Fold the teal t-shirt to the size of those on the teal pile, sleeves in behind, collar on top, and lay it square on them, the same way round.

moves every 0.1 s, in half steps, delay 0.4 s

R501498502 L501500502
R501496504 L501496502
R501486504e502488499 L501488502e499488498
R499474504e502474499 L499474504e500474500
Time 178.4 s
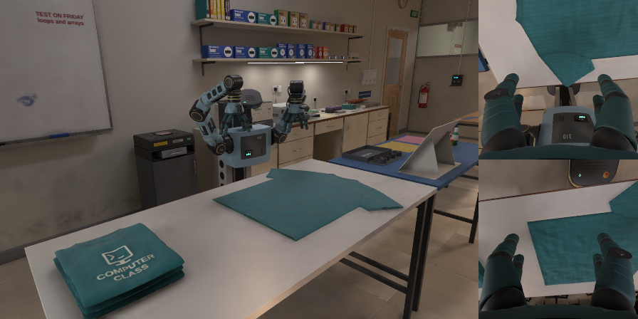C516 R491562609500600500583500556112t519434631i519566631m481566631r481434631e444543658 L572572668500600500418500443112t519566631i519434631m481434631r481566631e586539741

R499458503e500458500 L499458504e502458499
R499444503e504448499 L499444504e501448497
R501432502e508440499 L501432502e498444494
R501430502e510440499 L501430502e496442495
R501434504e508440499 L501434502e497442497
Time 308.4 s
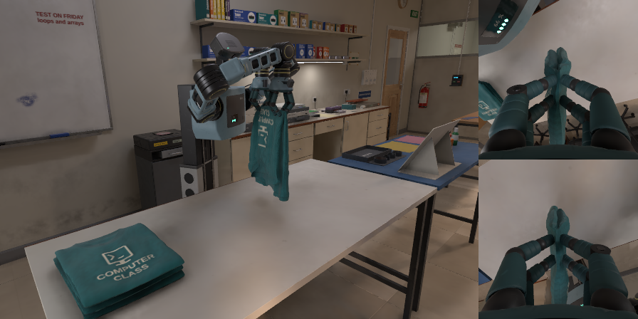C516 R535535545496600499404496471004t518488629i519508628m481510628r481490629e474503510 L521535593496600499595504529002t519510628i519492629m481490629r481508628e559491660

R448492500502524499500 L489492506501524497500
R448494500502524499500 L491494505501524497500
R450494501500524500500e456506495 L490494503499524498500
R451494503500524500500 L489494504499524498500
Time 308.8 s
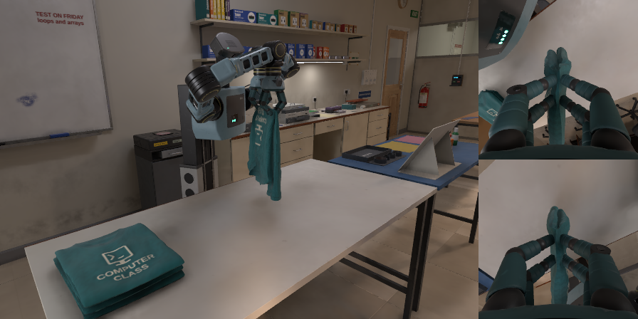C516 R527533544497600499401497484004t518488629i519508628m481510628r481490629e468505508 L519533593497600499599503517002t519510628i519492629m481490629r481508628e559491659

R451494505499524498500 L489494504499524498500
R452494507499522498500 L489494506499522498500
R454494506499520498500 L490496503499520498500
R456494506500520500500 L490496503499520498500
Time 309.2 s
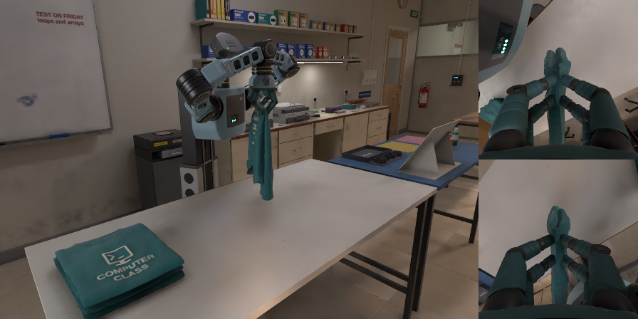C516 R519533544498600500400498497004t518488629i519508628m481510628r481490629e461507506 L518532594498600500600502504002t519510628i519492629m481490629r481508628e558491657

R459496504500518500500 L490498503500518500500m500529481
R462496506500518500500 L490496503500518500500
R464498507500516500500 L490498503500516500500
R467498508500514500500 L492498502499514498500
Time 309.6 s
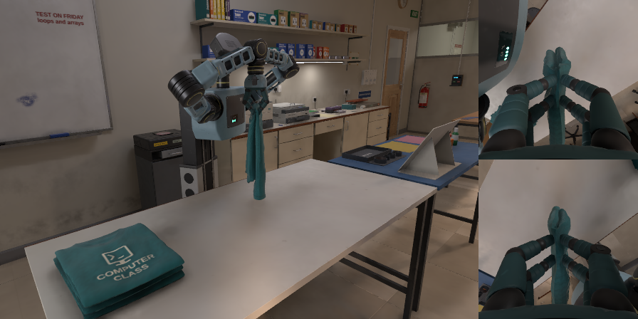C516 R512532544499600500400499509004t518488629i519508628m481510628r481490629e455508506 L516532594499600500600501492002t519510628i519492629m481490629r481508628e558491656

R471498507500514500500 L492498502499512498500
R477498505500512500500 L492498502499510498500
R485498505 L495498504500508500500
hold
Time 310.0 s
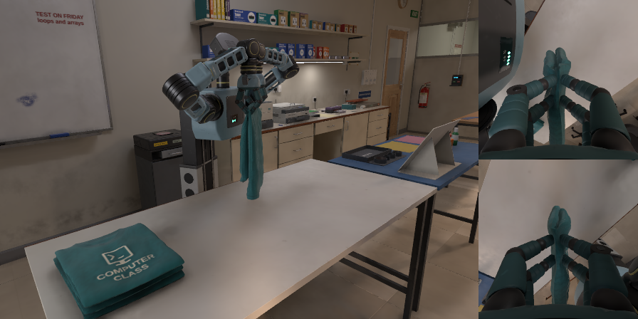C516 R506531544500600500402500518004t518488629i519508628m481510628r481490629e450510505 L515531594499600500598501482002t519510628i519492629m481490629r481508628e558492655

R495498504
hold
hold
hold
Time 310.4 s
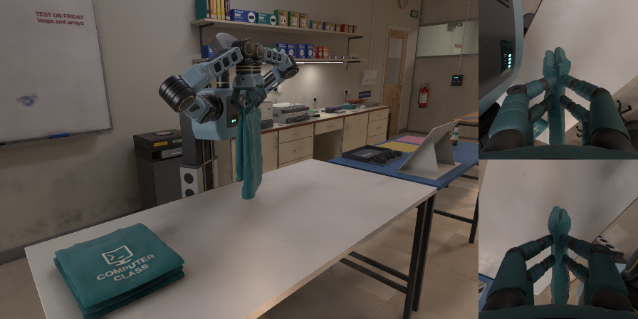C516 R502531545500600500403500524004t518488629i519508628m481510628r481490629e448512505 L514531593500600500597500477002t519510628i519492629m481490629r481508628e558492654

hold
hold
hold
hold
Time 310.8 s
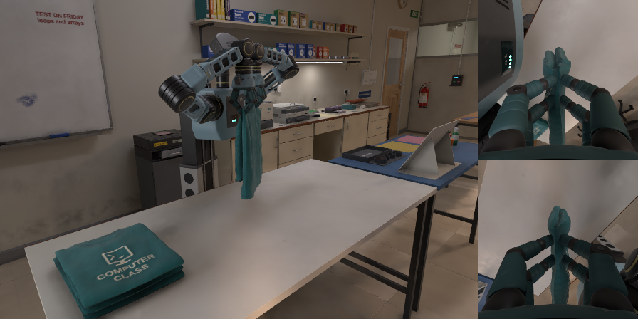C516 R502531545500600500403500525004t518488629i519508628m481510628r481490629e448512505 L514531594500600500597500476002t519510628i519492629m481490629r481508628e558492654

hold
hold
hold
hold
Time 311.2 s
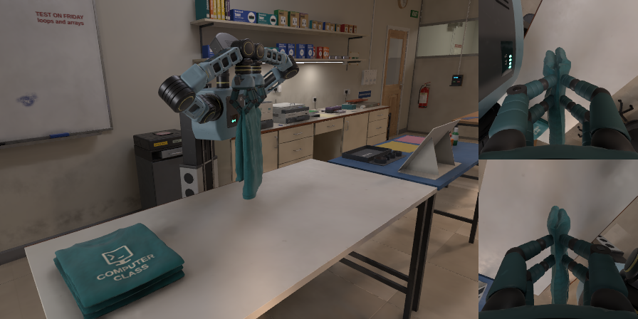C516 R502531545500600500403500525004t518488629i519508628m481510628r481490629e448512505 L514531594500600500597500476002t519510628i519492629m481490629r481508628e558492654

hold
hold
hold
hold
B500499499
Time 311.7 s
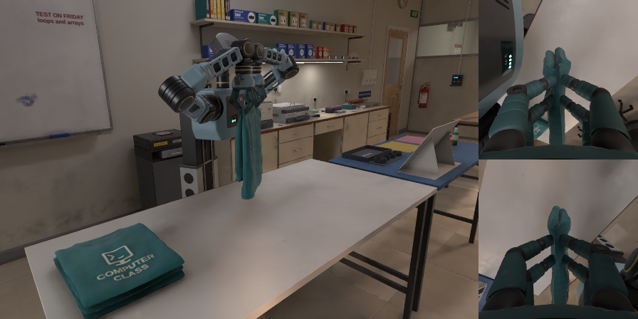C516 R502531545500600500403500525004t518488629i519508628m481510628r481490629e448512505 L514531594500600500597500476002t519510628i519492629m481490629r481508628e558492654

B499494495
R499498503 B497487490
B495479484
B493472479
B492465473
B491460468
B489454464
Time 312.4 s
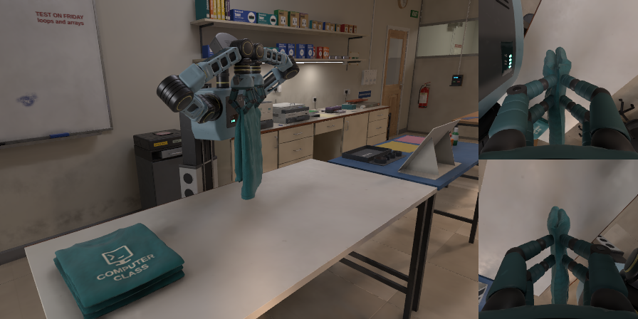C516 R501531544499600500403499526004t518488629i519508628m481510628r481490629e444512503 L514531593499600500597501475002t519510628i519492629m481490629r481508628e556492651

L498500501 B487449460
B486445457
B485442454
B485440452
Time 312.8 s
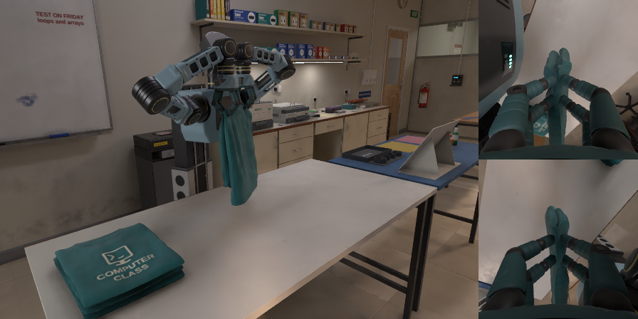C516 R484531529500600500406500533004t518489629i519508628m481510628r481490629e426512494 L500531577500600500594500467002t519510628i519492629m481490629r481508628e549492633

B484438451
B484437450
B484437450
B484438451
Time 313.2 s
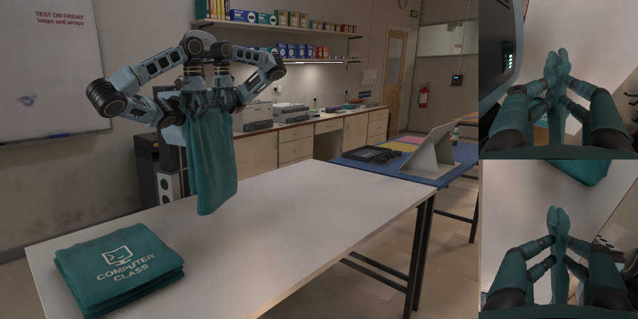C516 R456531510500600500411500545004t517489629i519508628m481510628r481490629e395512482 L479531555500600500590500456002t519509628i519492629m481490629r481508628e534492605

B484440452
B485442455
B487446457
B488450461
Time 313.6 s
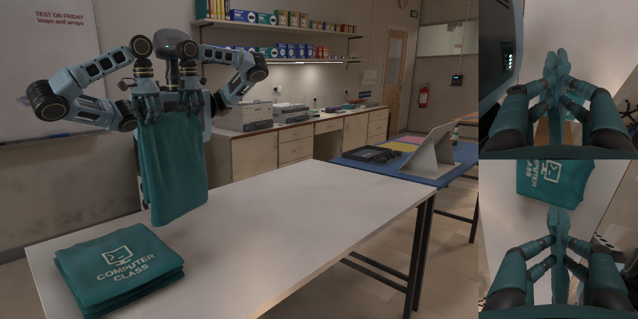C516 R421531492500600500418500557004t517489629i519508628m481510628r481490629e356512474 L450531533500600500582500443001t519509628i519492629m481490629r481508628e512492575

B489456465
B490461470
B492467474
B494474479
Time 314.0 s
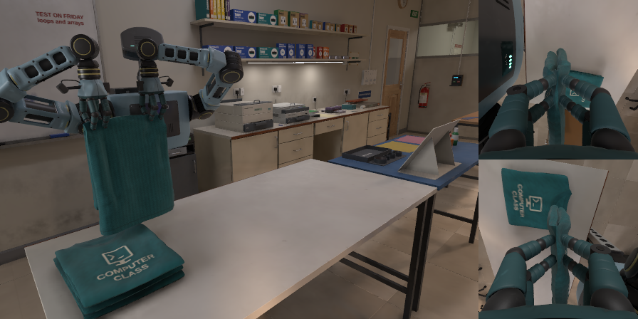C516 R386531480500600500426500568003t517489629i519508628m481510628r481490629e320512471 L420531517500600500574500433001t519509628i519492629m481490629r481508628e488492550

B496481485
B498488491
hold
hold
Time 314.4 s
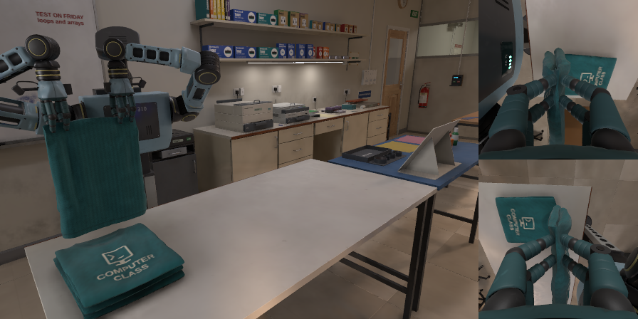C516 R362531475500600500433500574003t517489629i519508628m481510628r481490629e295511471 L399531508500600500568500426001t519509628i519492629m481490629r481508628e469492535

hold
hold
hold
hold
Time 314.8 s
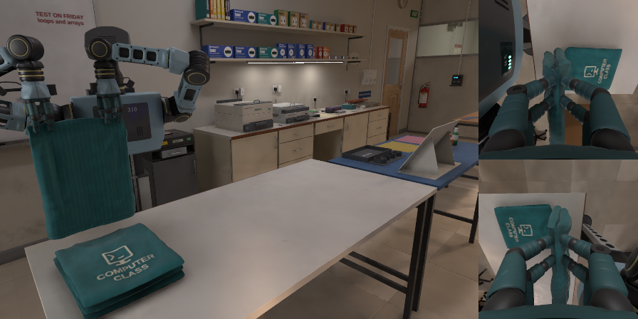C516 R353531473500600500435500576003t517489629i519508628m481510628r481490629e287511472 L392531506500600500565500424001t519509628i519492629m481490629r481508628e463492530

hold
hold
hold
hold
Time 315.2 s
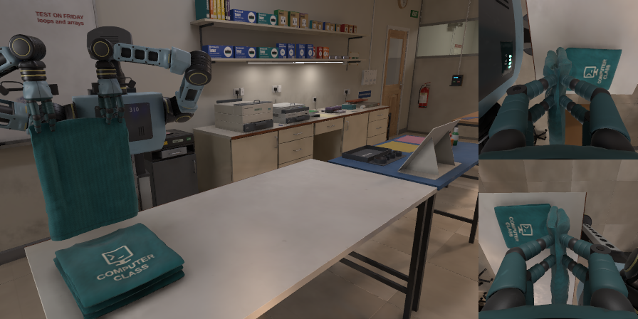C516 R355531473500600500435500576003t517489629i519508628m481510628r481490629e287512472 L393531506500600500565500424001t519509628i519492629m481490629r481508628e463492530

hold
hold
hold
hold
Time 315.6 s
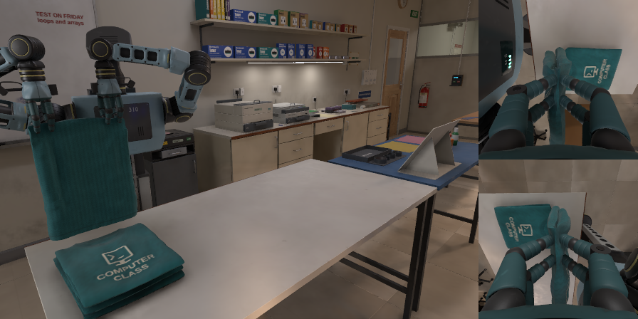C516 R354531473500600500435500576003t517489629i519508628m481510628r481490629e287512472 L392531506500600500565500424001t519509628i519492629m481490629r481508628e463492530

hold
hold
hold
hold
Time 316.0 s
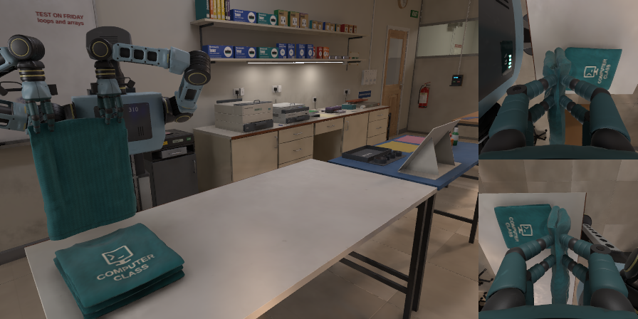C516 R354531473500600500435500576003t517489629i519508628m481510628r481490629e287512472 L392531506500600500565500424001t519509628i519492629m481490629r481508628e463492530

hold
hold
hold
hold
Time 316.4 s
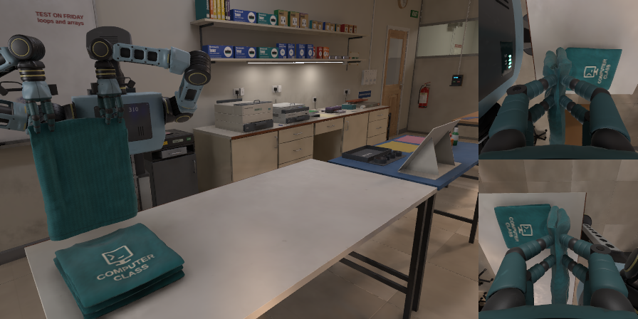C516 R354531473500600500435500576003t517489629i519508628m481510628r481490629e287512472 L392531506500600500565500424001t519509628i519492629m481490629r481508628e463492530

hold
hold
hold
hold
hold
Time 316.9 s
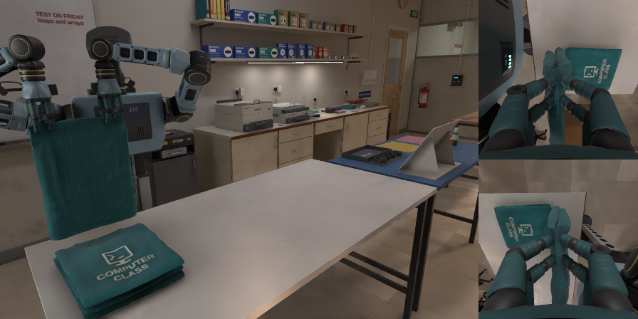C516 R354531473500600500435500576003t517489629i519508628m481510628r481490629e287512472 L392531506500600500565500424001t519509628i519492629m481490629r481508628e463492530

hold
R495502506 L497504505
R492506509 L494508508
R491510511 L493512511
R493512511 L493512511
R495514510 L495514510
R496516508 L497516509
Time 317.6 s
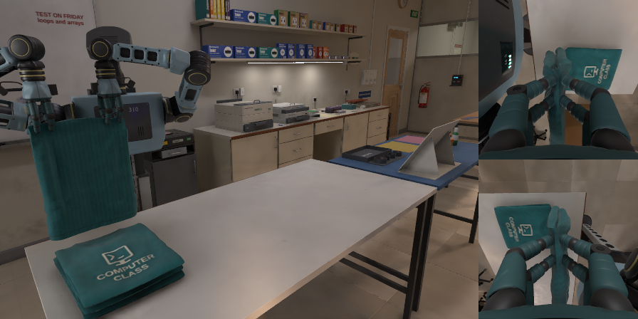C516 R354531473500600500435500576003t517489629i519508628m481510628r481490629e287512472 L392531506500600500565500424001t519509628i519492629m481490629r481508628e463492530

R498518507 L498518507
R501518504 L499518504
R504518501 L504518499
R507520496 L507520496
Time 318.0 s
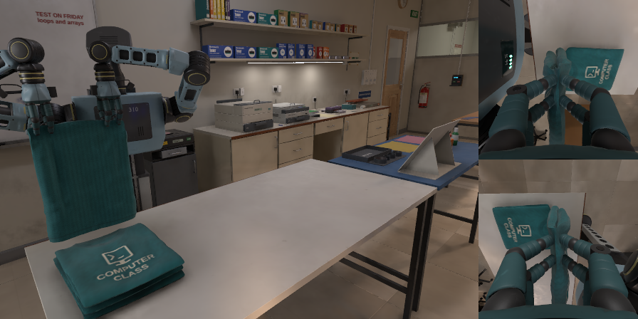C516 R353533474500600500435500576003t517489629i519508628m481510628r481490629e285513473 L391533507500600500565500424001t519509628i519492629m481490629r481508628e462492530

R512520490 L513522489
R516522484 L517524486
R521524479 L521524481
R524524476 L524524478
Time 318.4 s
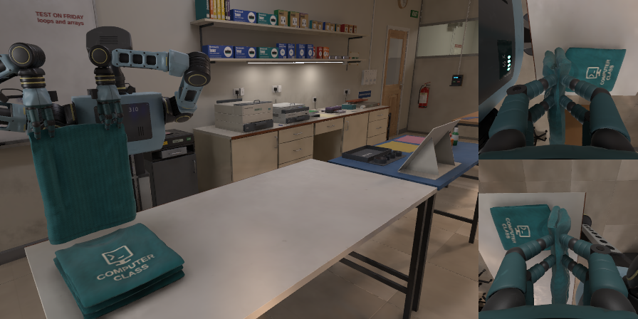C516 R352536475500600500435500576003t517489629i519508628m481510628r481490629e284515473 L390536507500600500565500424001t519509628i519492629m481490629r481508628e462493529

R526526475 L526526475
R526526475 L526526475
R524528476 L526528475498502501500
R524530476 L524530476
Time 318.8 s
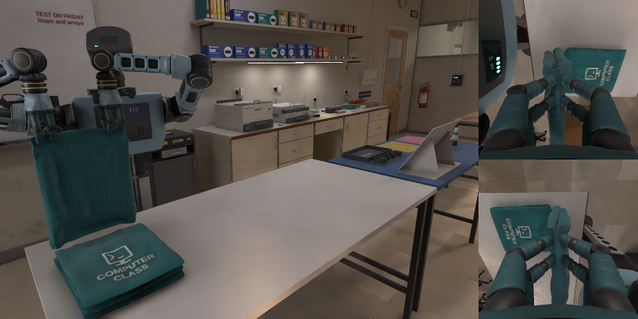C516 R354540472500600501435499576003t517489629i519508628m481510628r481490629e285516472 L393540505500600500565500424001t519509628i519492629m481490629r481508628e464495529

R524530476 L526532475
R526532475 L526532475
R526534475 L526534475
R526534475 L526534475
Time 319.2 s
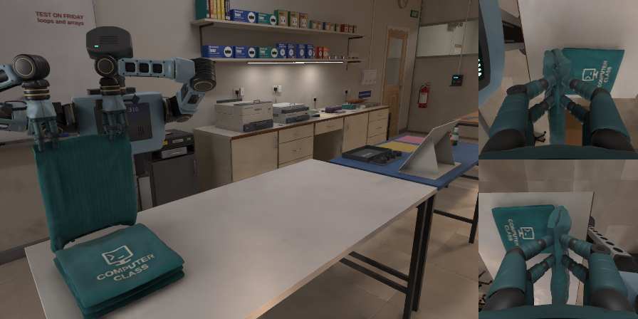C516 R358544468500600501435499576003t517489629i519508628m481510628r481490629e287516470 L396544500500600501565501424001t519509628i519492629m481490629r481508628e467498528

R525536473 L526538475
R527536473497500499500 L527538473
R527538473e517496488 L529538472499500498500
R529538472 L529538472
